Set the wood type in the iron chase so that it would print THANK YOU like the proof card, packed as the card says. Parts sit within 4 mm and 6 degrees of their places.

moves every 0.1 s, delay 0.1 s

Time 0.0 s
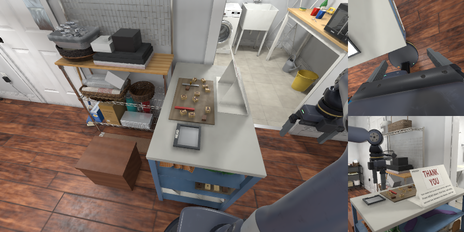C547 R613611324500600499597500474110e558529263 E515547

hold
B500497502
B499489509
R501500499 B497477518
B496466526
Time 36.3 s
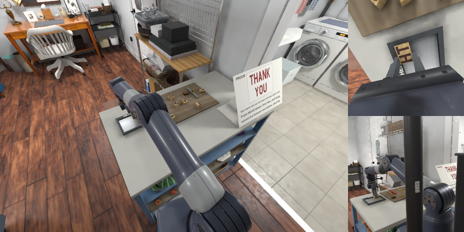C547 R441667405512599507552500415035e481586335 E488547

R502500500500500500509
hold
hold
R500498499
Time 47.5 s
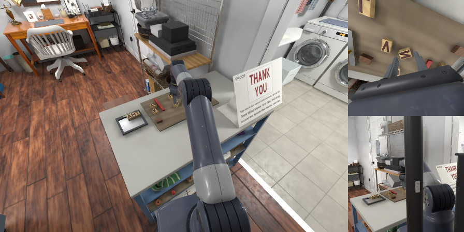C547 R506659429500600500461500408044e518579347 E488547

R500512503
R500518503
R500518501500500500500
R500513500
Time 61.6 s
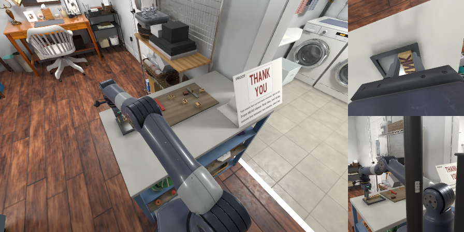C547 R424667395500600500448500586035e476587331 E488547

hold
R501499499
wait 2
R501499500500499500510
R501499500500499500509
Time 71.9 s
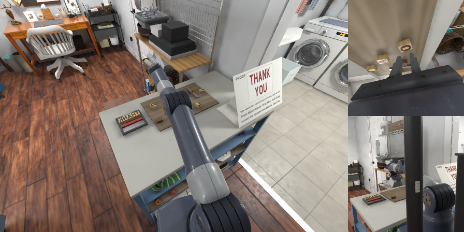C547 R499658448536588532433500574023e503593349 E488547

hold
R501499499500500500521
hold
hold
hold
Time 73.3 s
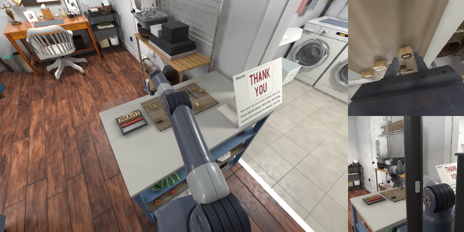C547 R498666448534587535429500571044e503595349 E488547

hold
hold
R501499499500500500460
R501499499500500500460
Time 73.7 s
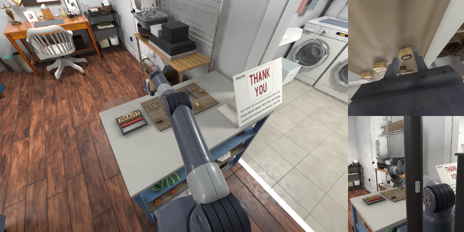C547 R498666448534587535429500571040e503595349 E488547

R501499499500500500460
hold
R501492499
R500476499
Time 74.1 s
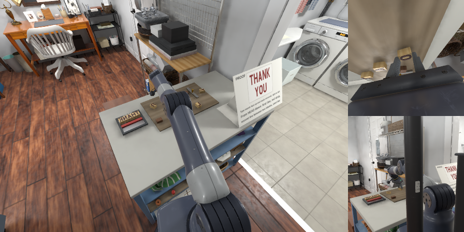C547 R498665448534587534429500571035e503594349 E488547

R494464492500501500500
R482462478500502500500
R470471464500504500500
R462484455500505500500
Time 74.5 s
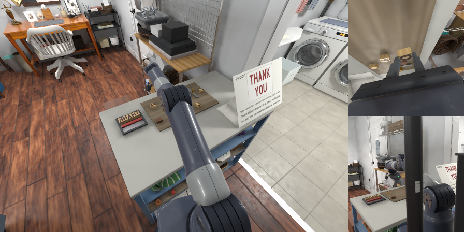C547 R491651440535587534431500573035e500581343 E488547

R459496450499506500500
R457500448499506500500
R458499450500505500500
R458499450500505500500
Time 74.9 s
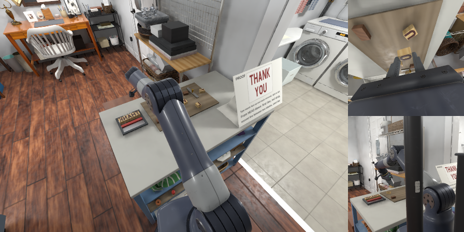C547 R472650419538587531437500578035e491570332 E488547

R458500449499506501500
R457500449499506501500
R460502452499505500500
R463508456499505500500
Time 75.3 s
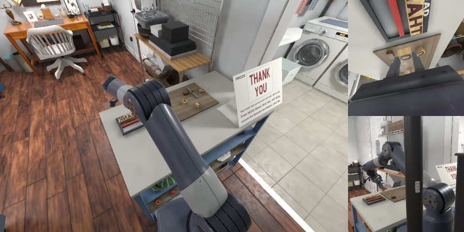C547 R453650397540587528444500583035e481567322 E488547

R471515465499504500500
R482521478
R492520489500501501500
R498510496
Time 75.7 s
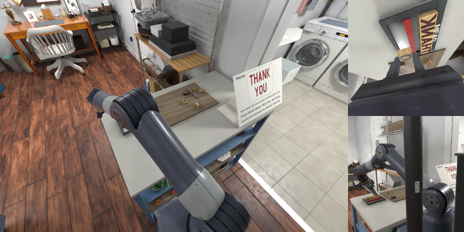C547 R444658387542587526447500585035e475570319 E488547

hold
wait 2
R502500499
R502502499
R501504499
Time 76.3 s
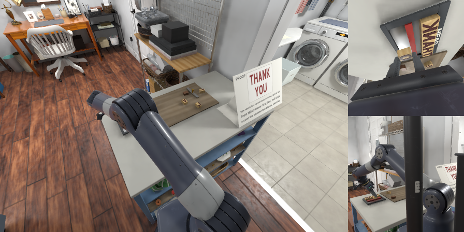C547 R444659387541587526447500585035e475570319 E488547

R501505499
R501505499
R501505500
R501505500
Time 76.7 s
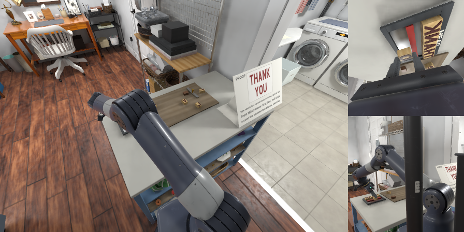C547 R444662387541587526447500585035e474571319 E488547

R501504499
R501504499
R501505499
R501504500
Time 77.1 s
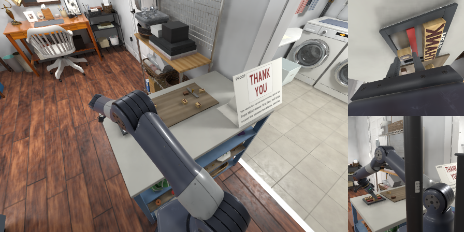C547 R443664387541587526447500585035e474573320 E488547

R500502501
R499501502
R498500503
R498499504
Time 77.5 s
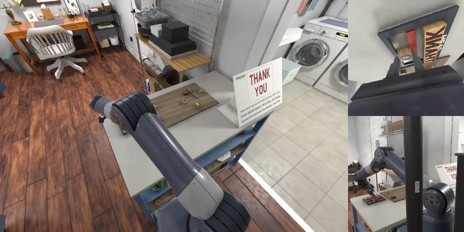C547 R443666387541587526447500585035e473574320 E488547

R498499504
R498499504
R498499505
R499500504
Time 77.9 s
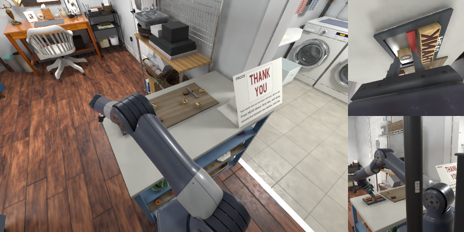C547 R442665390541588526447500585035e472577322 E488547

R500501502
R500501500
hold
hold
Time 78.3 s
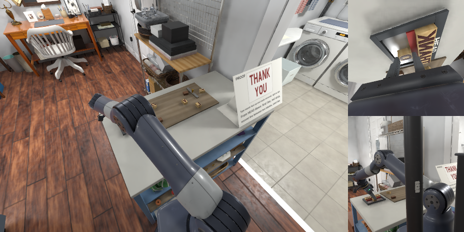C547 R441666391541587526448500585035e472578322 E488547

R501499500500500500500
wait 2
R501499499
R501499499500500500510
R501500499500500500509
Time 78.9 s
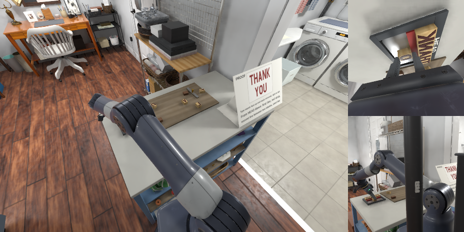C547 R441666391542587526448500585035e472578322 E488547

R501501499
hold
hold
hold
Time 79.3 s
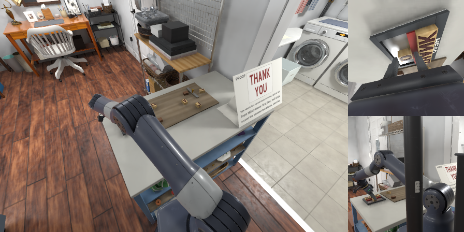C547 R441666390542587526448500585044e472578322 E488547

R501497500
R501484500500501501500
R504469501500503501500
R518465510498513505500
R534471520496525510500
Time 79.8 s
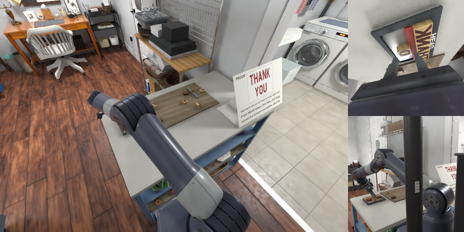C547 R442658391541588524451499587044e475574323 E488547

R545483530495535514500
R548494534496539516500
R550500536499541517500
R550500537502541516500
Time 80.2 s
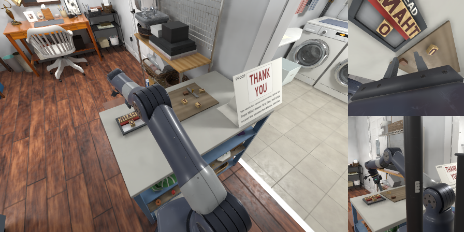C547 R461652404527596500503500600044e491576335 E488547

R549500538504540516500
R548500539507540515500
R550498541510541514500
R551498542511541513500
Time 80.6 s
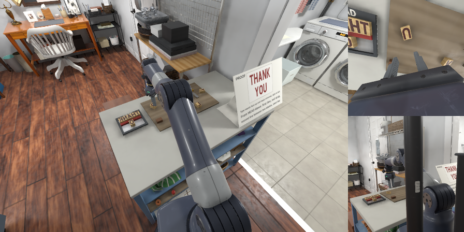C547 R482653421503600499560499580044e508576343 E488547

R550499541512539511500
R544499537513535508500
R537498530512529505500
R528498522509521503500
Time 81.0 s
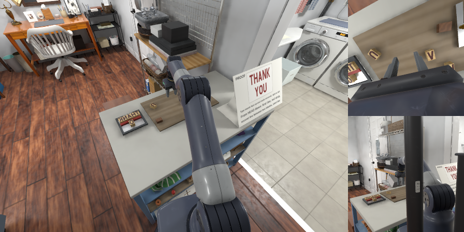C547 R503652438493598519594500535044e519575345 E488547

R515499512505511501500
R506499504502504500500
hold
R500499499
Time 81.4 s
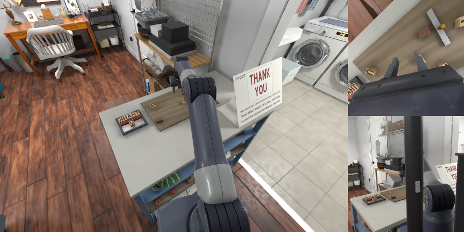C547 R508652443494597525598500520044e521575346 E488547

hold
hold
B501497500
B503488500
B506475500
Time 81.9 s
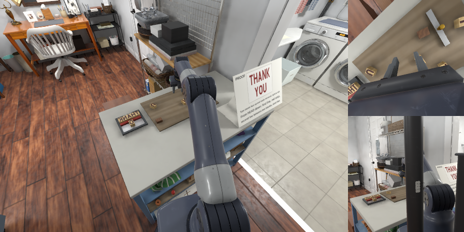C547 R508652443495597526598500521044e522575346 E488547

B510462500
B513452500
B514446500
B514444500
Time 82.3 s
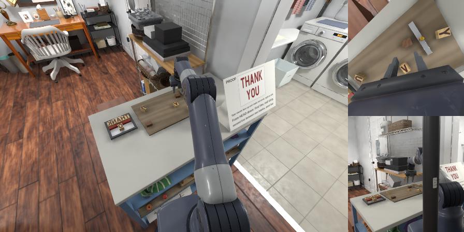C547 R508652443495597525598500521044e521576346 E488547

B514443500
B513449500
B511457500
B508470500
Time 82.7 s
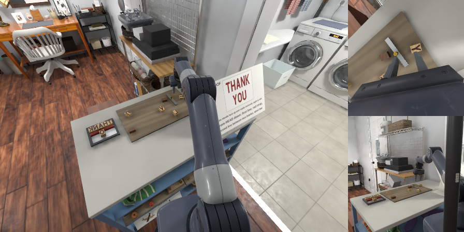C547 R508652443494597525598500521044e520576345 E488547

B505482500
hold
hold
hold
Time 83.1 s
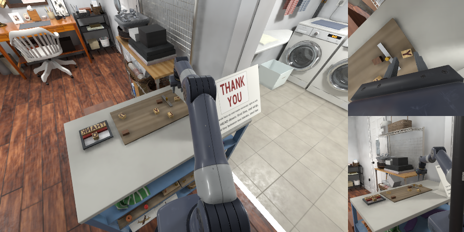C547 R508652443494597525598500521044e521575346 E488547

hold
hold
hold
R500509500
R501518500500499500500
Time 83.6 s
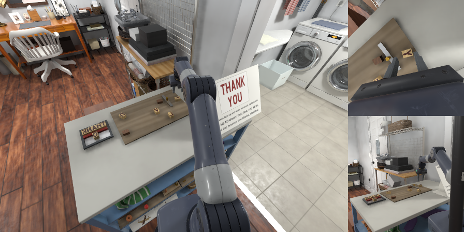C547 R508652443494597526598500521044e521576346 E488547

R501524500
R501523501500499500500
R500522500
R500518500
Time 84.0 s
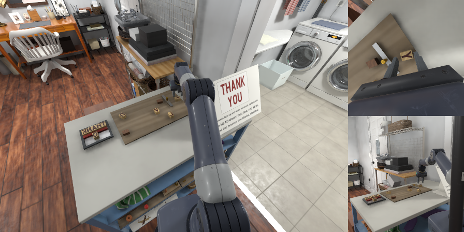C547 R508663443494597525598500522044e521581348 E488547

R500510499
hold
hold
hold
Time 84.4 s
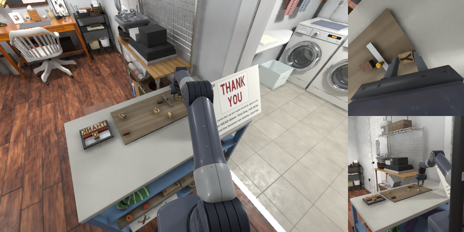C547 R508667443494597525598500522044e521582349 E488547

R501499499500500500460
R501499499500500500460
R501499499500500500461
hold
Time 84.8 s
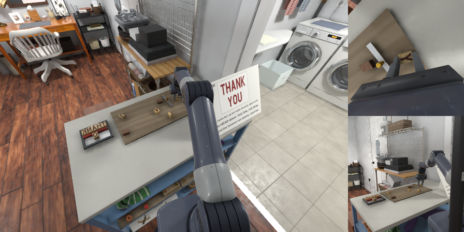C547 R508667443494597525598500522035e521582349 E488547

R500496499
R500482499
R497468497500498500500
R483463487500491500500
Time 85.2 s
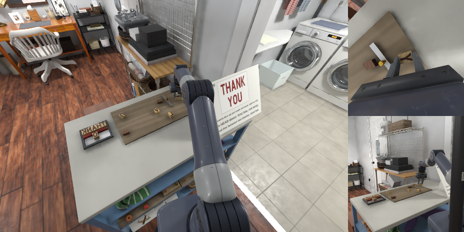C547 R508660443494597525597500523035e521579347 E488547

R466466477500483500500
R453480468500477500500
R447493463500473500500
R444498461500472500500
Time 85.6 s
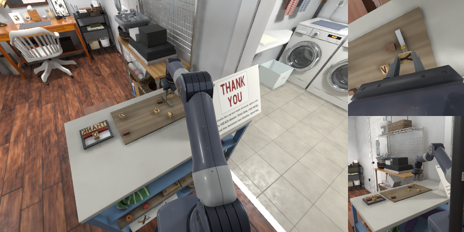C547 R488651431486597522584500554035e514567339 E488547

R445499462500472500500
R444499461500471500500
R445499461499472500500
R444499461499472500500
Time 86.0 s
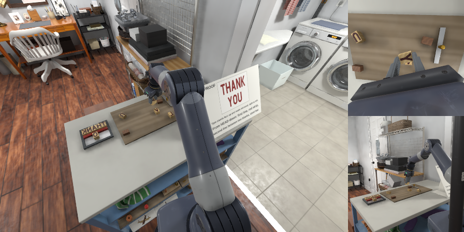C547 R464650415479597514555500584035e505562333 E488547

R444500460500471500500
R445500461500471500500
R446499461500472501500
R447499462500473501500
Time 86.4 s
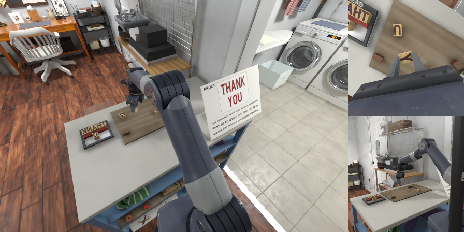C547 R439651398475597504514500599035e494562328 E488547

R447499461500472500500
R447499461500472500500
R447500461500472500500
R451504464500474500500
